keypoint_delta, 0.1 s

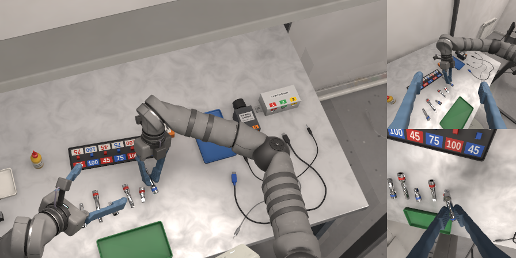R 1 1769 707, -2 92 -39, 82 24 52, 11. L -122 1459 558, 51 54 67, 80 0 -60, 124. Camera 2703, 6 89 44, 100 -7 0

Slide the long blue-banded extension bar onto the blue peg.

R492483504486506520464505514
